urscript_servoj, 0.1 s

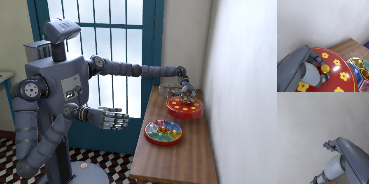R joints 25 26 -21 139 1 -62 105, 535 -113 300, 66 74 -12, 74 -62 25, 96, tips 15 -12 123, 21 106 124, 4 106 125, -13 107 122, -28 104 102. L joints 36 66 -22 64 118 -67 -4, 572 474 117, 3 -76 -65, -100 -5 1, 11, tips 14 -28 124, 15 -64 125, 7 -44 65, -9 -41 57, -21 -41 52. Torso joints 593. Camera 1035 -767 786, -49 76 -43, 83 55 1
servoj([0.4292, 0.4524, -0.3598, 2.4214, 0.0119, -1.0747, 1.8337]) # right
rq_move(0) # right
set_thumb([0.015, -0.012, 0.123]) # right
set_index([0.021, 0.106, 0.124]) # right
set_middle([0.004, 0.106, 0.125]) # right
set_ring([-0.013, 0.107, 0.122]) # right
set_little([-0.028, 0.104, 0.102]) # right
servoj([0.6334, 1.1565, -0.3876, 1.1109, 2.0529, -1.1663, -0.0775]) # left
rq_move(225) # left
set_thumb([0.014, -0.028, 0.124]) # left
set_index([0.015, -0.064, 0.125]) # left
set_middle([0.007, -0.044, 0.065]) # left
set_ring([-0.009, -0.041, 0.057]) # left
set_little([-0.021, -0.041, 0.052]) # left
set_torso([0.593])

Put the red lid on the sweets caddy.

servoj([0.4281, 0.4532, -0.3588, 2.4222, 0.0127, -1.0743, 1.8339]) # right
servoj([0.5933, 1.2089, -0.3765, 1.2975, 2.0415, -1.0873, 0.0683]) # left
rq_move(255) # left
set_thumb([0.017, -0.046, 0.119]) # left
set_index([0.018, -0.047, 0.120]) # left
set_middle([0.007, -0.045, 0.063]) # left
set_ring([-0.010, -0.042, 0.056]) # left
